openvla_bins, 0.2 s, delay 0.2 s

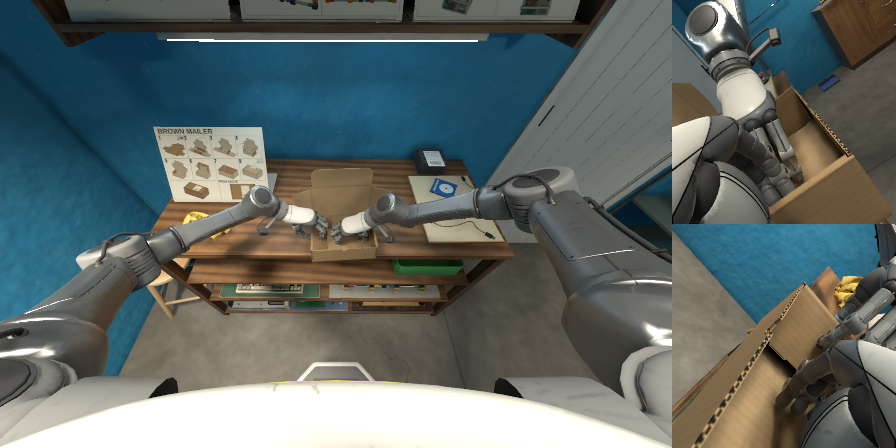R 50 59 843, -4 43 90, -100 3 -6, 69, tips 12 8 133, 25 91 136, 7 94 135, -11 94 131. L -81 43 806, 22 58 78, -97 18 14, 24, tips 16 -34 132, 24 -74 134, 7 -75 134, -11 -77 131. Base. Head 0 52. Camera 1544, 0 -61 -79

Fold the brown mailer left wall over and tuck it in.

128 128 128 128 128 128 170 128 128 128 128 129 128 128 128 128 128 128 128 126 129 130 127 116 137 14 128 124 127 128 129 128 128 130 127 128 129 128 128 128 128 128 128
